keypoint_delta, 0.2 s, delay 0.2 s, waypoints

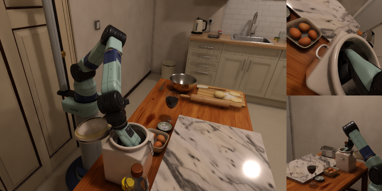R -50 569 557, -25 97 6, 91 26 -33, 53, tips 15 11 124, 24 79 126, 7 79 126, -10 42 61, -22 40 55. Camera 1410, 2 48 88, 100 -3 0

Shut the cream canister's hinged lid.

R503431496493498503507502498t500498500i500506500m500506500r500498504l501498503
